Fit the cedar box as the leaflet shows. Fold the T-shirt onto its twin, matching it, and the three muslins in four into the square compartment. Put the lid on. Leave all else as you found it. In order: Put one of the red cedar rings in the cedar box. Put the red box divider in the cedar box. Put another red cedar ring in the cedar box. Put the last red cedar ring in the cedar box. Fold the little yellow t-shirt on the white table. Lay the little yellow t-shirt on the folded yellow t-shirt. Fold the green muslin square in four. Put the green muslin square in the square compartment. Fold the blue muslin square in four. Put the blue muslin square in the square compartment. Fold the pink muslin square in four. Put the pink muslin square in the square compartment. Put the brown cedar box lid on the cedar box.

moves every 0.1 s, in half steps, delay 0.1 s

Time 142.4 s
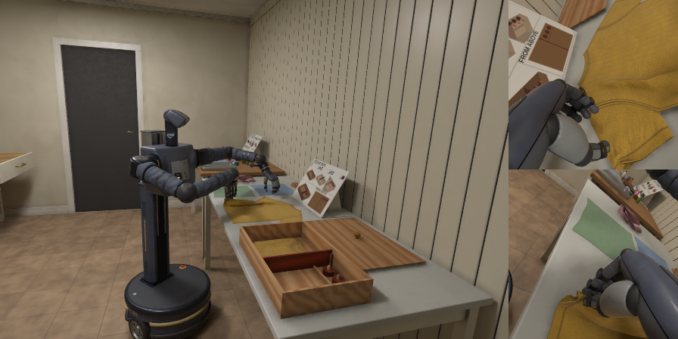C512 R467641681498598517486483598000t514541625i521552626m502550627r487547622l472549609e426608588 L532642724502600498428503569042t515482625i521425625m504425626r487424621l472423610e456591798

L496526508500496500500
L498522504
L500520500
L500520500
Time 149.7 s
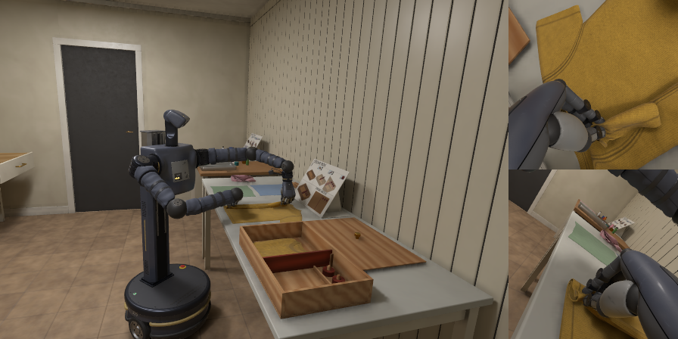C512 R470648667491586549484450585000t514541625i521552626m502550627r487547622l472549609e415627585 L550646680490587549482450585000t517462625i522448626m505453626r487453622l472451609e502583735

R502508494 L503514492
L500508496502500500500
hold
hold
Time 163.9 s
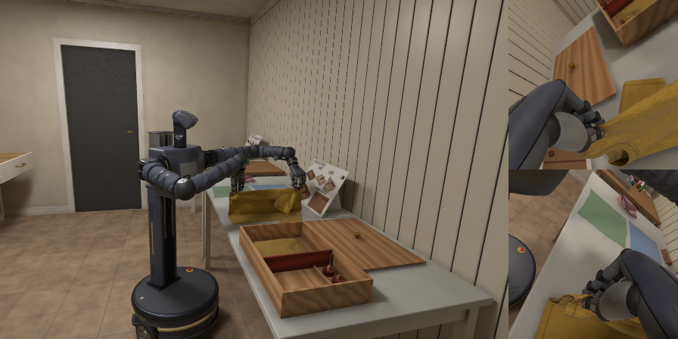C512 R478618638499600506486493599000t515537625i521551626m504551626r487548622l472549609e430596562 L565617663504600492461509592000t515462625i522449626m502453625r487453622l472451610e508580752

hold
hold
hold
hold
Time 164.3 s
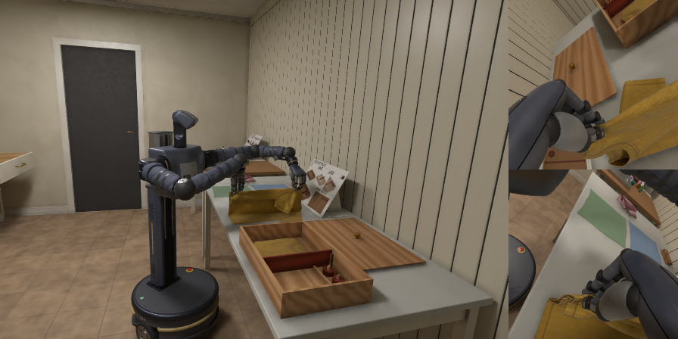C512 R478618637499600506486493599000t515537625i521551626m504551626r487548622l472549609e430596562 L565617663504600492461509592000t515462625i522449626m502453625r487453622l472451610e508580752

hold
hold
hold
hold
R501504492502500500500 L502502494
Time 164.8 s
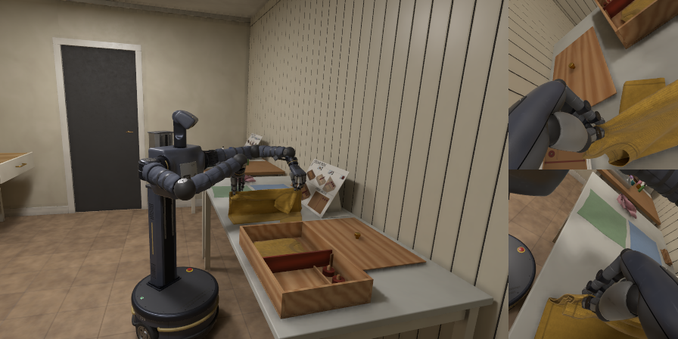C512 R478618638499600506486493599000t515537625i521551626m504551626r487548622l472549609e430596562 L565617663504600492461509592000t515462625i522449626m502453625r487453622l472451610e508580752

R503508484 L503506486502500500500
R506510474504500500500 L506510474504500502500
R508512466506500500500 L510510469504500502500
R510514465506500500500 L510512467e514492467
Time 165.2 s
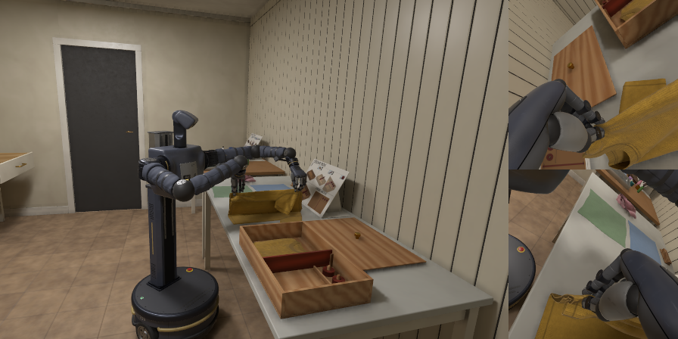C512 R479620634499600509486491599000t515537625i521551626m504551626r487548622l472549609e428598560 L566619659503600493461507592000t515462625i522449626m502453625r487453622l472451610e510580747

R510512465506500500500 L508512466504500500500
R508512464506500500500e485510489 L508510468504500500500
R508514464506500502500e485506489 L510512469504500500500
R508516464506500502500 L510514469
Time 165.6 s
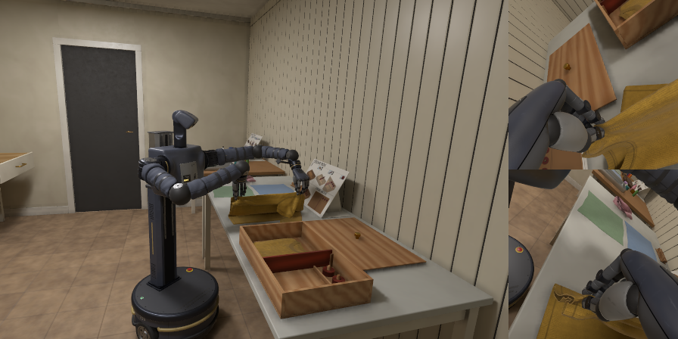C512 R482623626498599514486486598000t515537625i521551626m504551626r487548622l472549609e424601558 L568622652502600496461504592000t515462625i522449626m502453625r487453622l472451610e513578740

R510514465506500500500 L510514469504500502500
R510514467506500500500 L508514468504500502500
R508516468506500500500 L508516468504500502500
R506518468506500500500 L508516472506500500500
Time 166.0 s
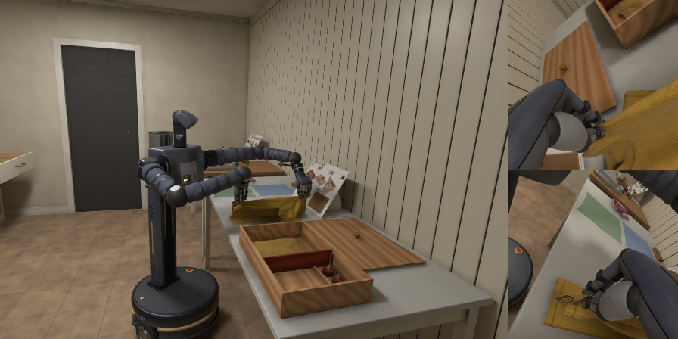C512 R484626619498598518486482597000t515537625i521551626m504551626r487548622l472549609e423603557 L570625646501600499461502592000t515462625i522449626m502453625r487453622l472451610e515579733

R508520470504502500500 L508518472506500500500
R508520470504500502500 L508520474506500502500
R508520472506500502500 L508520474506500502500
R508522474508500501500 L508520474506500502500
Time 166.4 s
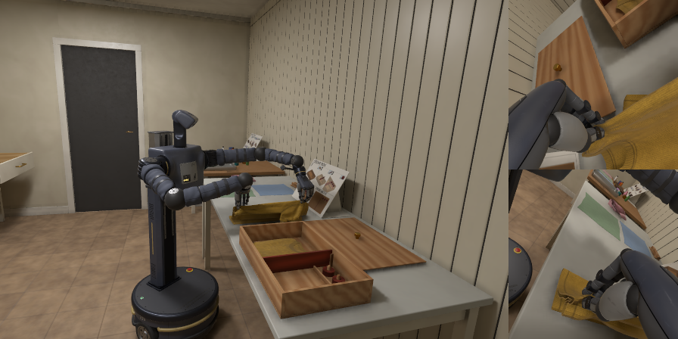C512 R486631612497597523486477596000t515537625i521551626m504551626r487548622l472549609e421606557 L572629639499600503461496592000t515462625i522449626m502453625r487453622l472451610e517580722

R506522474506500500500 L508522476506500502500
R506524476506500500500 L505522478506500502500
R506524476506500500500 L505522478508500503500
R506524476506500500500 L507522478508500503500
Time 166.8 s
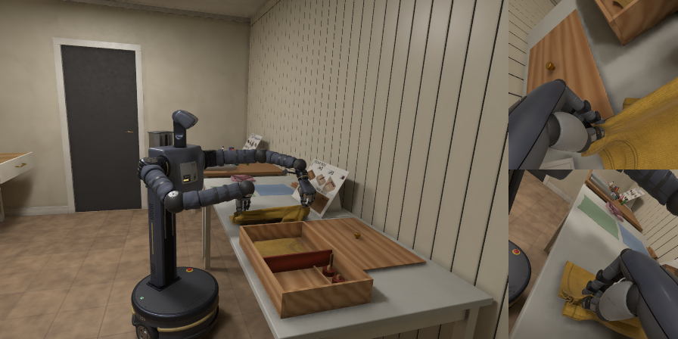C512 R487636606496596528487472595000t515537625i521551626m504551626r487548622l472549609e421610557 L573634634497600508461491592000t515462625i522449626m502453625r487453622l472451610e517582713

R506524476506500502500 L507522478508500503500
R506524476506500502500 L507522478508500503500
R506524476506500500500 L505522478506500502500
R506524476506500500500 L505524478506500502500
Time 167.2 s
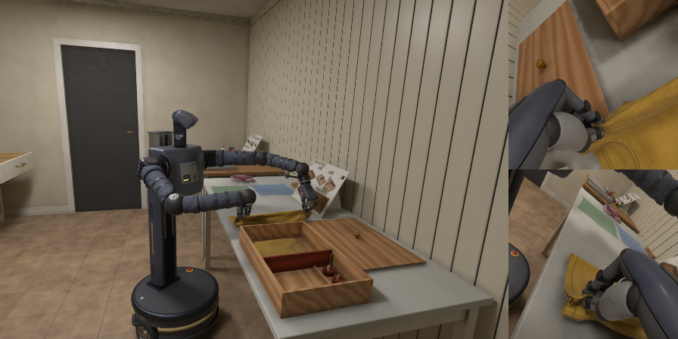C512 R488641602495595532487467594000t515537625i521551626m504551626r487548622l472549609e421612558 L574639630494599513461485591000t515462625i522449626m502453625r487453622l472451610e517584705

R505524478506500500500 L505522480508500503500
R505518482504500500500 L505516484
R503512488502500500500 L505512488504500500500
R500506496
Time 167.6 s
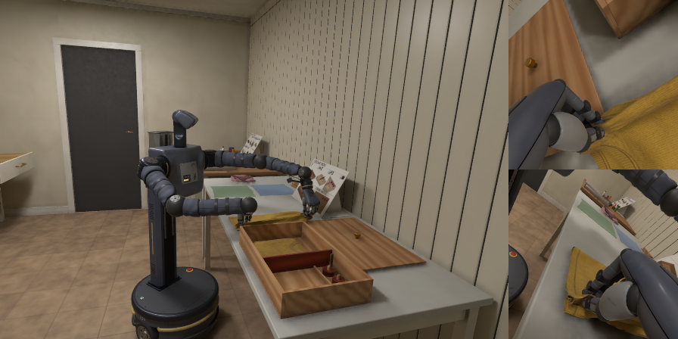C512 R490646597495593537487463592000t515537625i521551626m504551626r487548622l472549609e422614560 L576644626492598518462480590000t515462625i522449626m502453625r487453622l472451610e515587693

R500502498e500494498
hold
L500500500
hold
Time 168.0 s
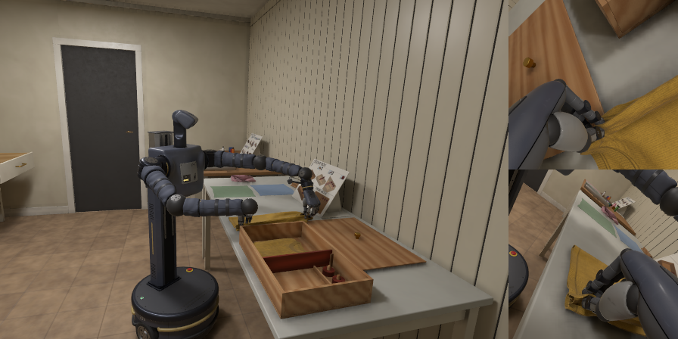C512 R490646597495593537487463592000t515537625i521551626m504551626r487548622l472549609e422613560 L576644625493598519462480590000t515462625i522449626m502453625r487453622l472451610e515587692

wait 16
R500504498 L500502498
R500508494 L500506498
R501508492 L500510496
R500508494 L500510496
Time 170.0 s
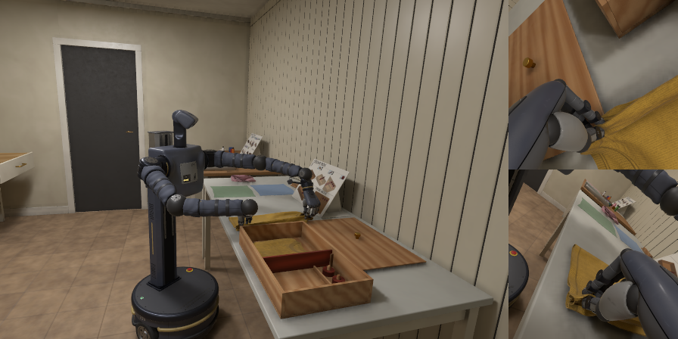C512 R490647596495593537487463592000t515537625i521551626m504551626r487548622l472549609e422613560 L576645625493598519462480590000t515461625i522449626m502453625r487453622l472451610e514588691

hold
R500502498
hold
L502500502
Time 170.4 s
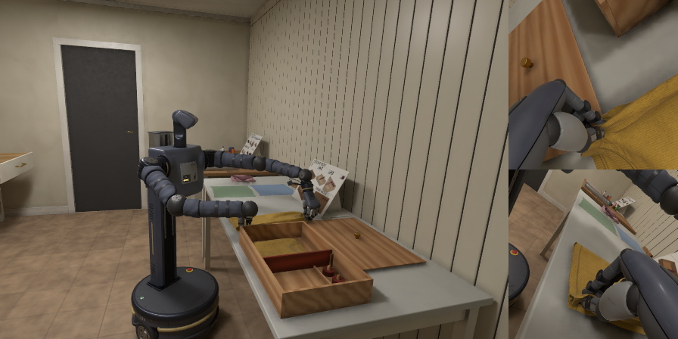C512 R490648595495593537487463592000t515537625i521551626m504551626r487548622l472549609e423613560 L576646624493598519462480590000t515461625i522449626m502453625r487453622l472451610e514589691

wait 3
Rt506541478 Lt505463480m503510494
Rt504529487i499488495m500497497r500506501l499506501 Lt503475488i498513494m502502497r500493501l499494501
Rt501503497i500507500m500512500r500514501l498515502 Lt501500497i499491500m501486500r499484501l498482501
Rt500484500i499521500m500521501r499521500l500522501 Lt499518500i500480500m500475500r499476501l500475500
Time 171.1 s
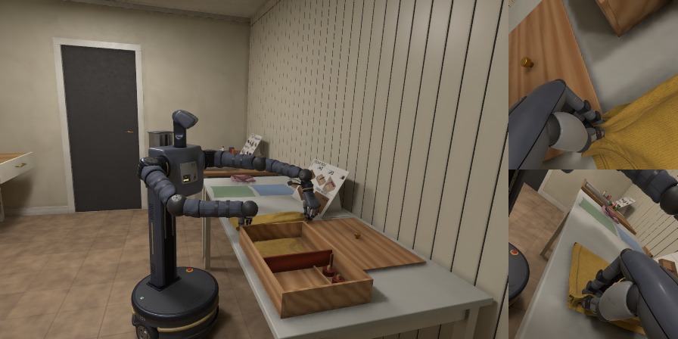C512 R491648595495593537487463592000t515538625i522551626m504552626r487549622l472550609e423613560 L576646624493598519462480590000t516461624i523449626m503452625r487452622l472450610e514589691

Rt500479500i499521500m500517500r500520499l502521499 Lt499522500i498478499m501477500r500483499l501480499
Rt500479500i499519498m500513499r501512499 Lt499521501i498483499m501485500r501492499l502490499
Rt500492499i500507499m500505499r501507499 Lt500508500i499493499r501494499l501496499
hold
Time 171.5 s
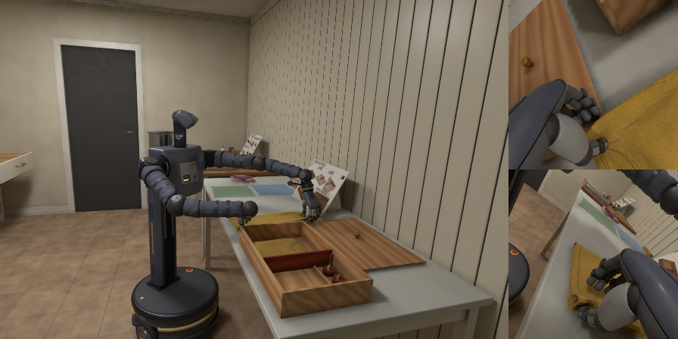C512 R490648595495593537487463592040t515519624i521574625m504574625r487573622l473576609e423613560 L576646625493598519462480590041t515481624i521425625m504426625r487430622l472425610e514589691

Rt500501500 Lt500499500i500501500
hold
Ri500499500
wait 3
R500498500
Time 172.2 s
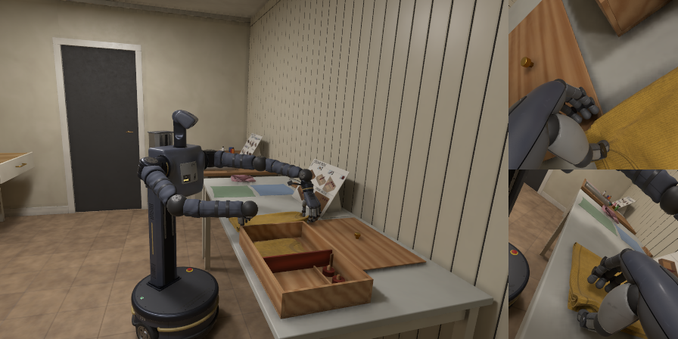C512 R490648595495593537487463592040t515519624i521574625m504575625r487575621l473577609e423613560 L576646624493598519462480590041t515481624i521426625m504425625r487425622l472423609e514589691

R500492500 L500494500
R500486500 L500488500
R500478498 L498482500
R500472496 L498478500
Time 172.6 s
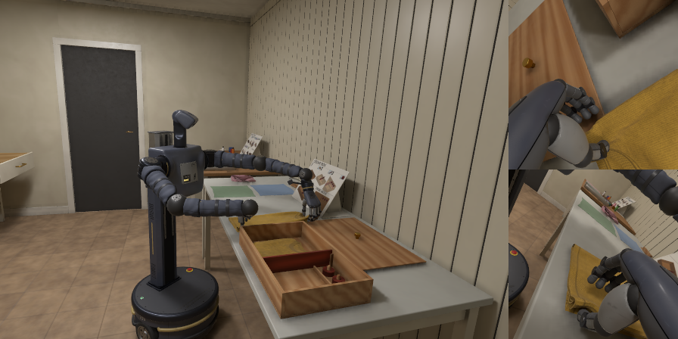C512 R491646595495593537487463592040t515519624i521574625m504575625r487575621l473577609e423613560 L576645624493598519462480590041t515481624i521426625m504425625r487425622l472423609e514588691

R500466496500502500500 L500476500
R498464494500504500500 L500474498
R489458487498512502500 L498472500
R481454483494520504500e458480463 L492468503500502500500e503476514
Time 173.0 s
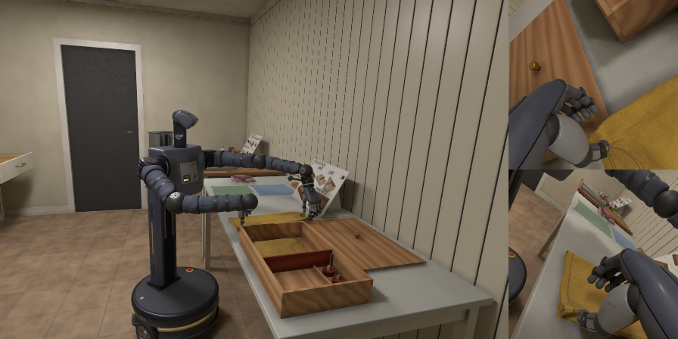C512 R490639594496593536489463592040t515519624i521574625m504575625r487575621l473577609e422610559 L576639624493598519462480590041t515481624i521426625m504425625r487425622l472423609e514586691

R475458478492528505500e447480459 L479464513498504500500e509468545
R473464480492530505500e442488462 L467460522496506500500
R471468482492530503500e442488464 L460462530494506500500
R473468482492530503500e440482466 L454466533494506500500
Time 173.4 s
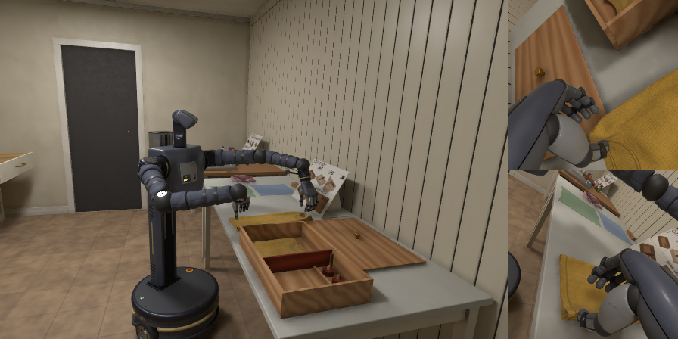C512 R485630589500595531510469595040t515519624i521574625m504575625r487575621l473577609e412607550 L571631627494598517465482592041t515481624i521426625m504425625r487425622l472423609e516580700

R473466478492532505500 L450466533494508500500
R471466478492532505500 L450466533494508500500
R473466480492530503500 L450466533494508500500
R473468480492530503500 L450466533496508500500
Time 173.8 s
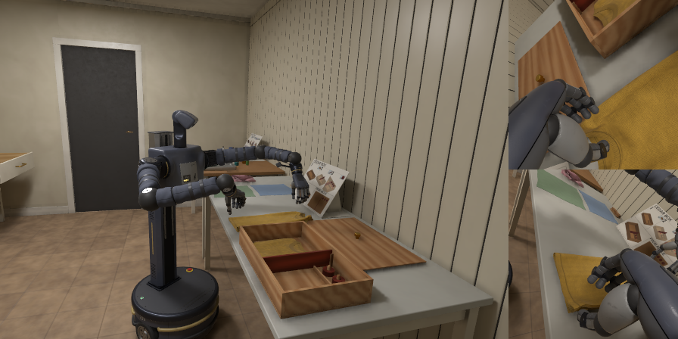C512 R479623584503597524534477591040t515519624i521574625m504575625r487575621l473577609e399602544 L560624635496599513470486594041t515481624i521426625m504425625r487425622l472423609e516575718

R473468480492530505500 L452464533496510500500
R473468480492530505500 L452466533494510500500e486486559
R473468480492532505500 L452468533494508500500
R473468480492532503500 L452466533494508500500
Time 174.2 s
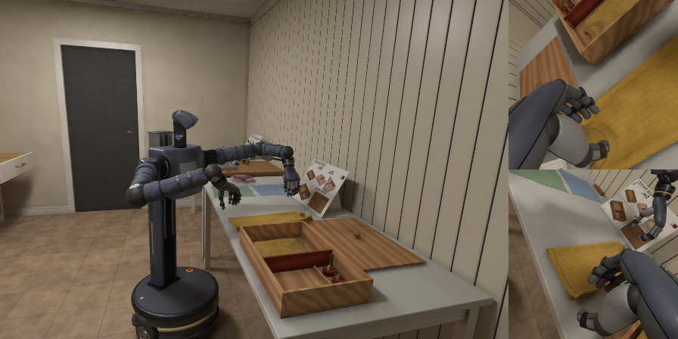C512 R472615579504599516558485580040t515519624i521574625m504575625r487575621l473577609e385596539 L548616643498600508477491597041t515481624i521426625m504425625r487425622l472423609e513572735

R473468478492530503500 L452466533494508500500
R475466478490530505500 L452466533496508500500
R475468480490530505500 L452466533496508500500
R473468480492530505500 L452466533494508500500
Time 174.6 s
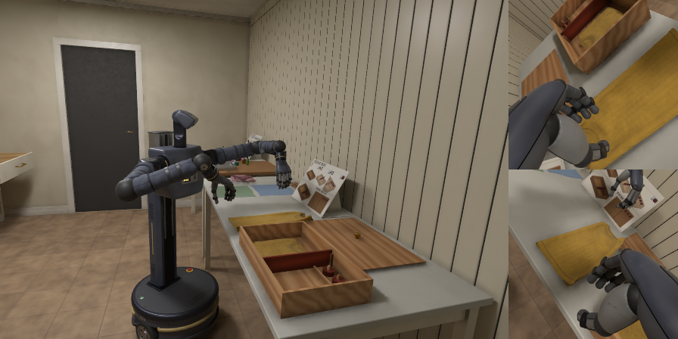C512 R467608574503600507576493565040t515519624i521574625m504575625r487575621l473577609e377590538 L537608650500600504483496598041t515481624i521426625m504425625r487425622l472423609e510572746

R473468480492530505500 L452466533494508500500
R475468480492530505500e472472500 L454468531496508500500e480496539
R481476485494524504500 L462474524496506500500e482494531
R487484489494516502500 L475482516498504500500
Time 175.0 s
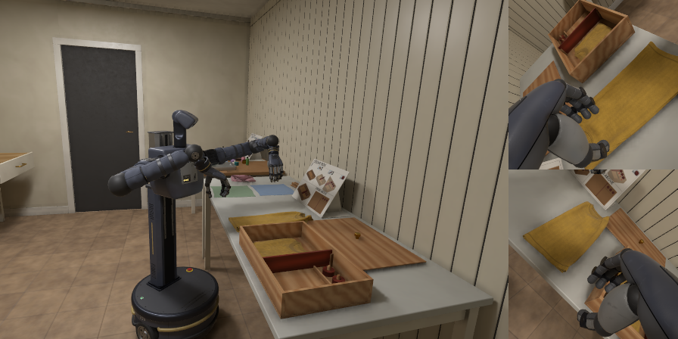C512 R461601570501600501588498547040t515519624i521574625m504575625r487575621l473577609e371585538 L527601656501600500488500599041t515481624i521426625m504425625r487425622l472423609e505572754

R494492494 L490492507
L498498502
L500500500
hold
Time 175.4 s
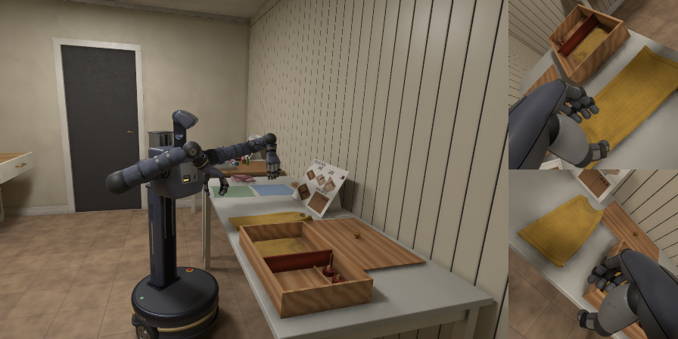C512 R461600569501600500590500544040t515519624i521574625m504575625r487575621l473577609e370584538 L526600657501600500489500599041t515481624i521426625m504425625r487425622l472423609e505572755

hold
B500500494
B500500485
B500500473
R496500498500502500500 L498500496 B500500463
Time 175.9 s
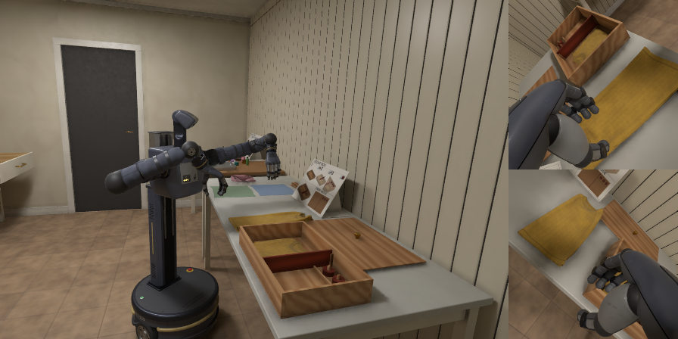C512 R459600568500600500590500543040t515519624i521574625m504575625r487575621l473577609e368584538 L526600655500600500491500600041t515481624i521426625m504425625r487425622l472423609e506572753

B500500453
R498500498 L498500498500502500500 B500500445
R498500498 B500500438
B500500432
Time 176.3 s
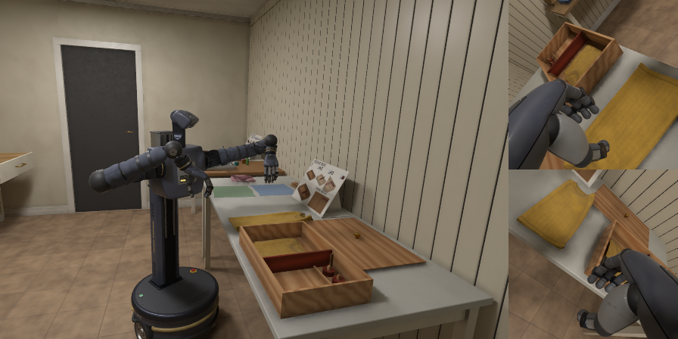C512 R442600559500600499596500529040t515519624i521574625m504575625r487575621l473577609e348584543 L521600636500600500505500600041t515481624i521426625m504425625r487425622l472423609e516572736

B500500427
L498498498 B500500424
B500500423
B500500423
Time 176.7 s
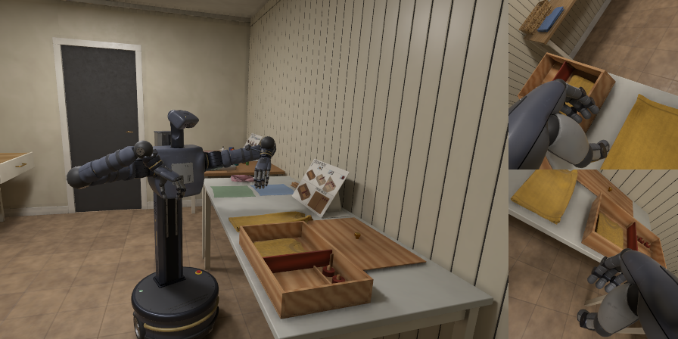C512 R411600549500600499600500504040t515519624i521574625m504575625r487575621l473577609e312584560 L506600604500600500530500595041t515481624i521426625m504425625r487425622l472423609e527572698

B500500424
B500500427
B500500431
B500500437
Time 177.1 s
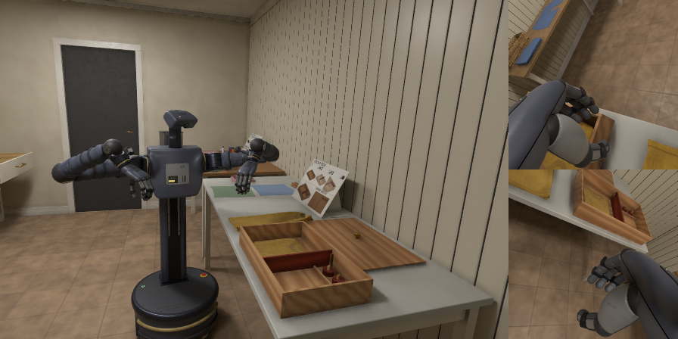C512 R385600547500600499599500484040t515519624i521574625m504575625r487575621l473577609e293584575 L489600582500600500549500587041t515481624i521426625m504425625r487425622l472423609e529572674

L501500502 B500500445
B500500453
B500500462
R503500500 L503500500 B500500472
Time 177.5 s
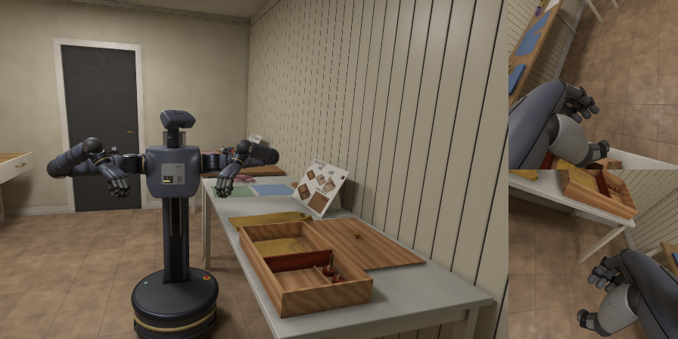C512 R362600550500600499594500467040t515519624i521574625m504575625r487575621l473577609e277584593 L471600566500600500564500577041t515481624i521426625m504425625r487425622l472423609e526572650

B500500483
R503500500 L504500501
L503500503 B505500499
B513500501
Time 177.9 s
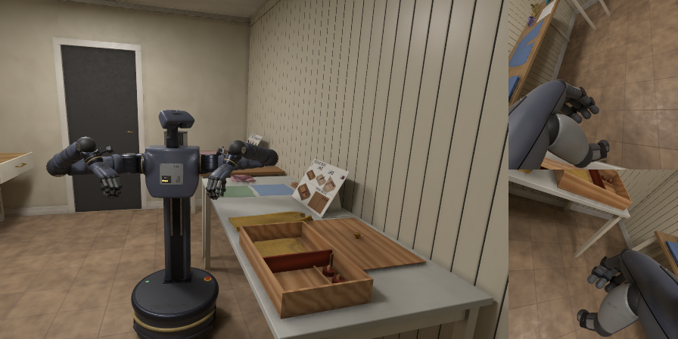C512 R355600552500600499592500461040t515519624i521574625m504575625r487575621l473577609e272584599 L465600561500600500568500573041t515481624i521426625m504425625r487425622l472423609e524572641

L500502497500498500500 B521500501
B529500500
R501502496 B538500500
B545500500
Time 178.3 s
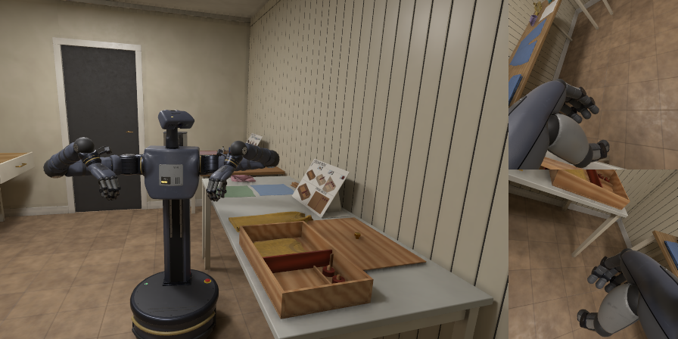C512 R356600542500600499592500461040t515519624i521574625m504575625r487575621l473577609e274584586 L466600551500600499567500574041t515481624i521426625m504425625r487425622l472423609e526572629

B551500500
B557500500
B562500500
B565500500
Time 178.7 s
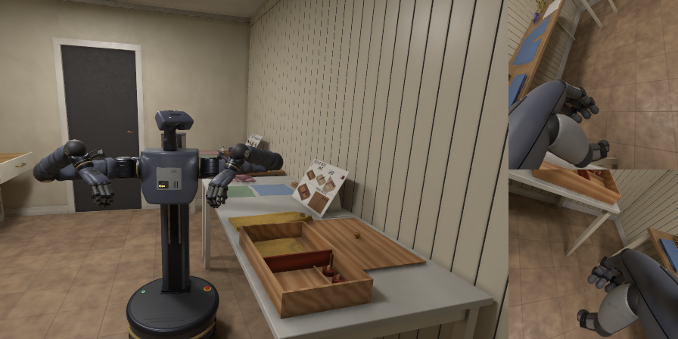C512 R359600521500600499592500461040t515519624i521574625m504575625r487575621l473577609e276584569 L469600531500600499567500574041t515481624i521426625m504425625r487425622l472423609e528572611

B567500500
B568500500
B568500500
B567500500
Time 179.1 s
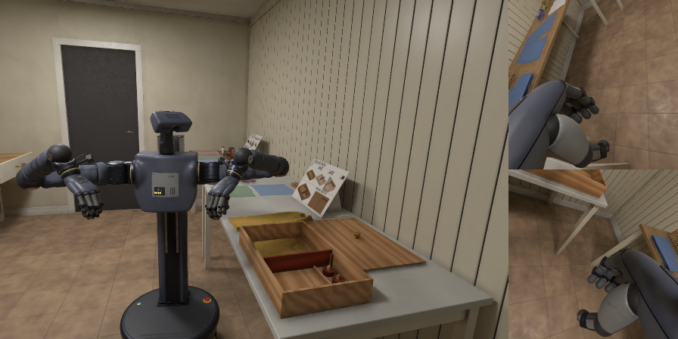C512 R363600488500600499592500461040t515519624i521574625m504575625r487575621l473577609e281584532 L473600498500600500567500574041t515481624i521426625m504425625r487425622l472423609e533572574

B565500500
B562500499
B557500499
B551500500
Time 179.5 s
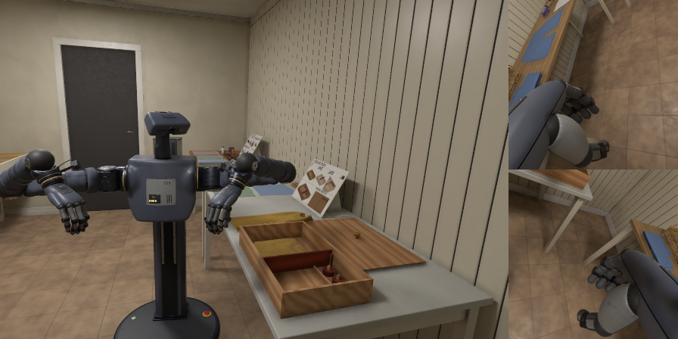C512 R367600460500600500592500461040t515519624i521574625m504575625r487575621l473577609e285584505 L477600469500600500567500574041t515481624i521426625m504425625r487425622l472423609e537572547

L500498503 B545500500
B538500500
B530500500
B522500500
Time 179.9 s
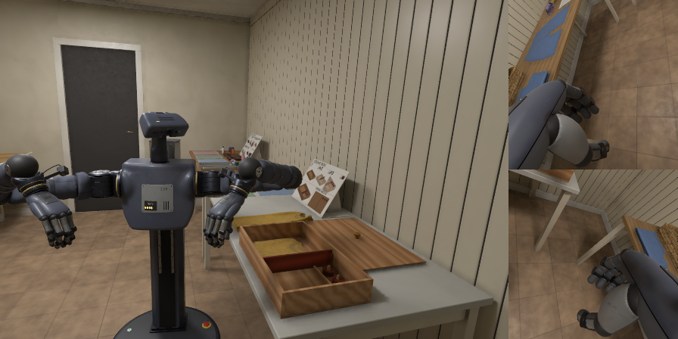C512 R369600442500600500592500461040t515519624i521574625m504575625r487575621l473577609e286584490 L479600452500600500567500574041t515481624i521426625m504425625r487425622l472423609e539572533

B513500500
hold
B500500504
B500500510
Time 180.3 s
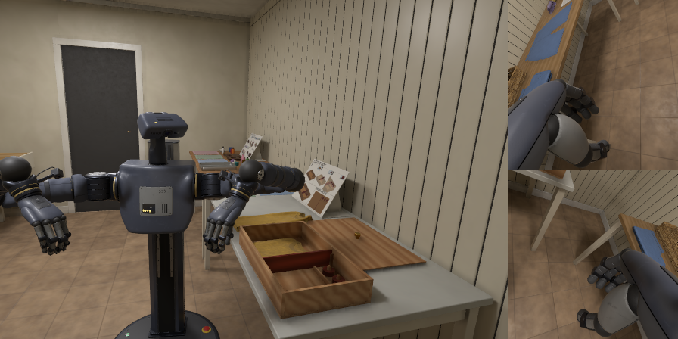C512 R370600436500600500592500461040t515519624i521574625m504575625r487575621l473577609e288584484 L480600445500600500567500574041t515481624i521426625m504425625r487425622l472423609e539572527

B500500518
B500500525
L503500500 B500500531
R501498501500498500500 B500500536
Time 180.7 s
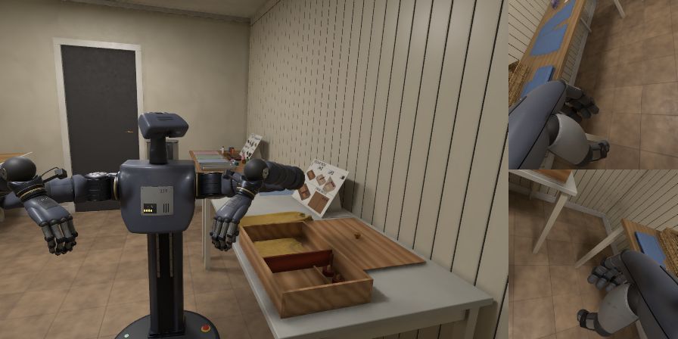C512 R376600435500600499594500466040t515519624i521574625m504575625r487575621l473577609e291584478 L485600449501600500564500577041t515481624i521426625m504425625r487425622l472423609e541572533

R501498502 B500500542
L501500502 B500500548
B500500554
R503500500 B500500559
